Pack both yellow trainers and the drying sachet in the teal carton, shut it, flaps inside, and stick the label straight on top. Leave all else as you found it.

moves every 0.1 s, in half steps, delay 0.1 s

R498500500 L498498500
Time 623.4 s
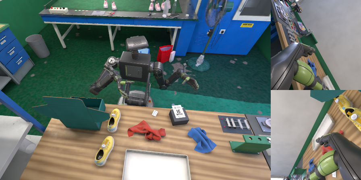C551 R492698416591486460466531411096t515488623i521606624m504606625r487607622l472604602e405751458 L616716441461485409408503539096t515512623i521394624m504394625r487393622l472396602e580794508

R498496498 L498496500
R498490498e500490500 L498488498e500490500
R498480500e500480500 L498478498e498480500
R498470500e500472502 L498470498e498470500
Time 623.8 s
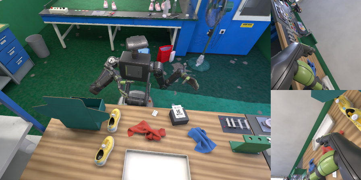C551 R493696416591486460466531411096t515488623i521606624m504606625r487607622l472604602e405750458 L617715441461485409408503539096t515512623i521394624m504394625r487393622l472396602e580793508

R498462498e500464500 L498462500e500464500
R498454498e500456498 L498452500e506458499
R498448500e502450496 L498448500e510454499
R498450500e502452496 L498450500e508456499
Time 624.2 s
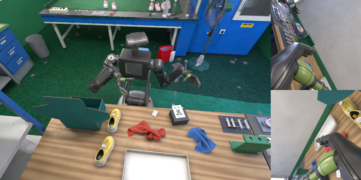C551 R493688416591486460466531411096t515488623i521606624m504606625r487607622l472604602e405742458 L616706441461485409408503539096t515512623i521394624m504394625r487393622l472396602e581785508

R498456500e500458500 L498456498e502458500
R496460498e498462502 L498458498e500460500
R496460498e500460500 L498456500e500460500
R498462500e500462502 L498458500e498460500
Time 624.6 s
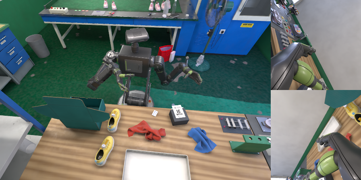C551 R492678416591486460466531411096t515488623i521606624m504606625r487607622l472604602e405732457 L616696441461485409408503539096t515512623i521394624m504394625r487393622l472396602e582776508

R498458500e500460500 L498458500e498460500
R498460500e500460500 L498460500e496460500
R498458500e500458500 L498456500e500460500
R498456500e500458500 L498454500e502458500
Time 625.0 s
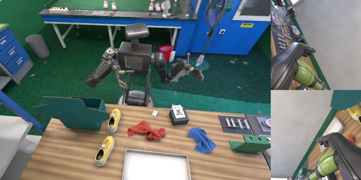C551 R493669416591486460466531411096t515488623i521606624m504606625r487607622l472604602e405724457 L617688441461485409408503539096t515512623i521394624m504394625r487393622l472396602e582767508

R498458500e500458500 L498456500e498458500
R498458500e500460502 L498458500e496460500
R496456500e500458500 L498456500e498458500
R498456500e500458500 L498456500e500458500
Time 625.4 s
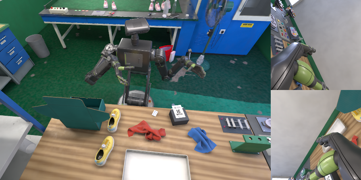C551 R493660416591486460466531411096t515488623i521606624m504606625r487607622l472604602e405714457 L617678441461485409408503539096t515512623i521394624m504394625r487393622l472396602e582758508

R498460500e498460500 L498458500e498460500
R498456500e500458500 L496456500e500458500
R496456500e500458500 L496454500e502458500
R498458500e500460500 L498456500e500460500
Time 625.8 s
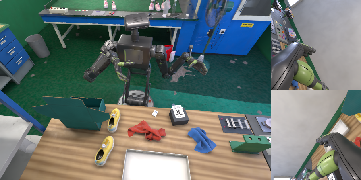C551 R493650416591486460466531411096t515488623i521606624m504606625r487607622l472604602e405705457 L616669441461485409408503539096t515512623i521394624m504394625r487393622l472396602e582748508

R498460502e500460502 L498458500e498460500
R498458502e500460500 L498458502e498460500
R496460502e498462502 L498460502e496460498
R498468500e499468506 L498468502e486464499
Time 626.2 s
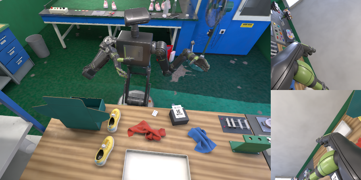C551 R493642416591486460466531411096t515488623i521606624m504606625r487607622l472604602e405696457 L616660441461485409408503539096t515512623i521394624m504394625r487393622l472396602e582739508

R498478500e499478506 L498478500e484474502
Re498490504 L496488500e492486501
R496496502
L498496502
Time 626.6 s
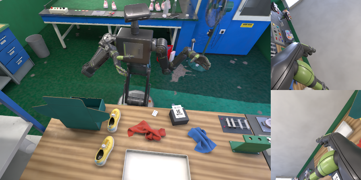C551 R492638415591486460466531411096t515488623i521606624m504606625r487607622l472604602e405691458 L616657441461485409408503539096t515512623i521394624m504394625r487393622l472396602e579734509

hold
hold
hold
B502502504
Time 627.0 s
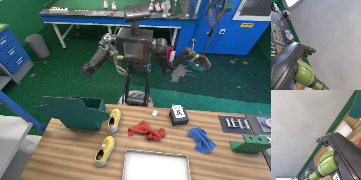C551 R492638416591486460466531411096t515488623i521606624m504606625r487607622l472604602e405691458 L617657441461485409408503539096t515512623i521394624m504394625r487393622l472396602e579734508

B506508513
B511517527
B516526540
B520533551
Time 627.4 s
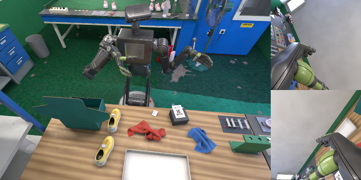C551 R501638412593485465471531409096t515488623i521606624m504606625r487607622l472604602e410691451 L623656444466485407406504534096t515512623i521394624m504394625r487393622l472396602e583734509

B523539560
B526543567
B528547574
B528548576
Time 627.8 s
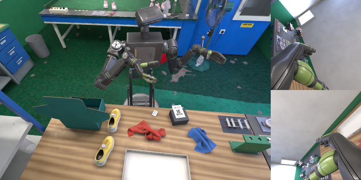C551 R538638400598486483488531406096t515488623i521606624m504606625r487607622l472604602e438691424 L652656454484485402401504515096t515512623i521394624m504394625r487393622l472396602e598734511

B528548575
B527546571
B525543567
B523538560
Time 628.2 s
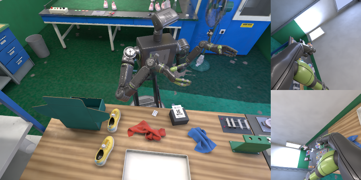C551 R582638396599486505509531405096t515488623i521606624m504606625r487607622l472604602e479691397 L682657474506485401400503493096t515512623i521394624m504394625r487393622l472396602e616734518

B520531550
B515524539
B510516526
B505508513
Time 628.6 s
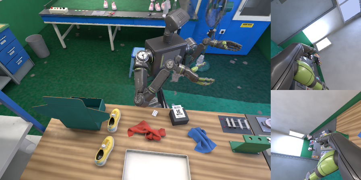C551 R610638399597486519523531408096t515488623i521606624m504606625r487607622l472604602e511691385 L697657490520485403402503479096t515512623i521394624m504394625r487393622l472396602e627734525

hold
hold
hold
hold
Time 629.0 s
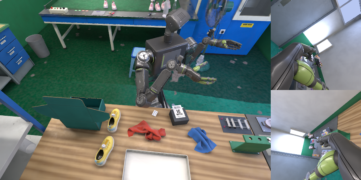C551 R611638400597486520524531408096t515488623i521606624m504606625r487607622l472604602e515691383 L697656492521485404403504478096t515512623i521394624m504394625r487393622l472396602e628734526

hold
hold
hold
hold
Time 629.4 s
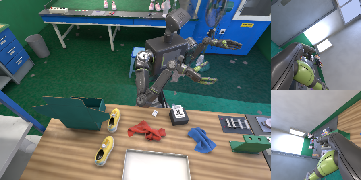C551 R612638400597486520524531408096t515488623i521606624m504606625r487607622l472604602e516691383 L698657492521485404403503478096t515512623i521394624m504394625r487393622l472396602e628734526

R494490505505494491500t500502501i500498501m500498500r500498500l500498501
R493482511512488483500t500510501i500490501m500493500r500492500l500494503
R488466519523476470500t500510503i500495502m500497501r500495500l500496502
R481450528530466457500t500505500i500497500m500496500r500497500l500499500
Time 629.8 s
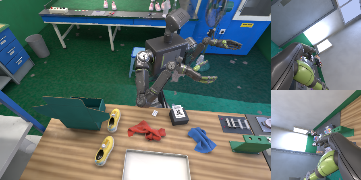C551 R611635401594476525532534412091t515494624i521599626m504602625r488602622l472600604e516693384 L698657492521485404403503478096t515512623i521394624m504394625r487393622l472396602e628734526

R467434531537458444500t500503500i500497500m500496500r500495500l500496502
R455424531540454436500t500500499i500496499m500496499
R438422522540452432500i500498498m500496500r500495500
R423426514537454430500t500500499i500502498m500496500
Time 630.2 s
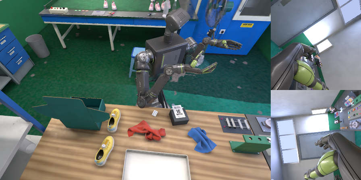C551 R602619408563433538572533439083t515498625i521594627m504598625r488596622l472597606e517706392 L698657492521485404403503478096t515512623i521394624m504394625r487393622l472396602e628734526

R408432501533458430500i500502499m500499500
R401442490532462433500t500517501i500494501m500495500
R393454478530466435500t500501500i500499500m500499500
R391466471528468437500t500510501i500494501m500496500
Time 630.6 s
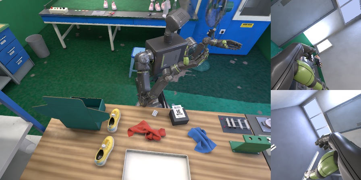C551 R581604407510405528596502471073t515505625i521592626m504594625r488595622l472596607e521717402 L698657492521485404403503478096t515512623i521394624m504394625r487393622l472396602e628734526

R388480465526470439500t500493499i500503499m500501500
R389492459526474439500e488516519
R391504456524476441500e496518522
R393514454522478442500i500501500e492514517
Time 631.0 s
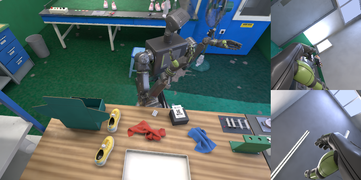C551 R555601398463407506592462487078t515501625i521594625m504594625r488595622l472596607e520722407 L698656492521485404403503478096t515512623i521394624m504394625r487393622l472396602e628734526

R395528454522480442500e483512514
R397538452520482442500e485510514
R401548455518484442500e483508510
R404556459518484442500e493510515
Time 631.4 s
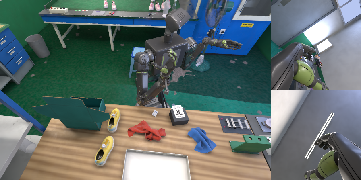C551 R531609387428432484570429490080t515500624i521594625m504594625r488595622l472596607e516725411 L698657492521485404403503478096t515512623i521394624m504394625r487393622l472396602e628734526

R410566463516486442500e494512517
R414574468512490441500e496510517
R419582474510494441500e491508515
R424588481508496441500e500512520
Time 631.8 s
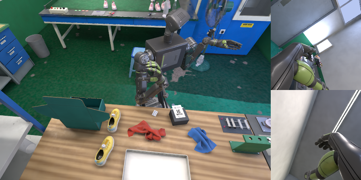C551 R511626378409471471534407486080t515500624i521594625m504594625r488595622l472596607e514727414 L698656492521485404403503478096t515512623i521394624m504394625r487393622l472396602e629734526

R431594489506500441500e500510518
R439600494506504441500e495508515
R446604501506506439500e500508516
R453608509504510439500e495506515
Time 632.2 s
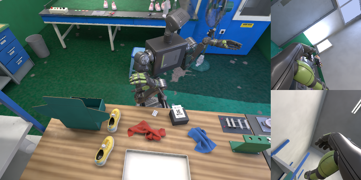C551 R497649376405514471492402481080t515500624i521594625m504594625r488595622l472596607e512730419 L698656492521485404403503478096t515512623i521394624m504394625r487393622l472396602e628734526

R462608518504514441500e508510519
R470612525504516441500e531516531
R483612532504520441500e560518542
R494610539504526443500e571514547
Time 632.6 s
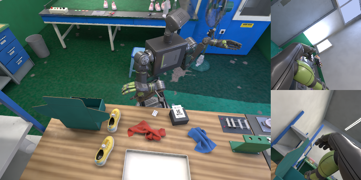C551 R490675380418554481449416481080t515500624i521594625m504594625r488595622l472596607e514732424 L698656492521485404403503478096t515512623i521394624m504394625r487393622l472396602e628734526

R505608546504528443500e564508542
R509604547505530445500e542506534
R508600541499528450500e545504544
R501596532494526456500e552502557
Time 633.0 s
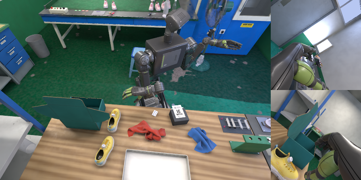C551 R492700391445583497417445494080t515500624i521594625m504594625r488595622l472596607e526735434 L698657493521485404403503478096t515512623i521394624m504394625r487393622l472396602e629734526

R487582509481518470500e519508554
R473564487468510485500e468514545
R458542460458498498500e421518538
R450524437448488507500e401516538
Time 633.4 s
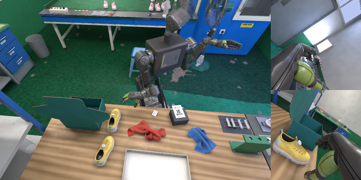C551 R489717391461591487408462511080t515500624i521594625m504594625r488595622l472596607e529737445 L698657493521485404403503478096t515512623i521394624m504394625r487393622l472396602e628734526

R451508426449478509500e415508538
R455496426453474509500e431502535
R448496443468482503500e443498518
R436502462486494497500e456496502
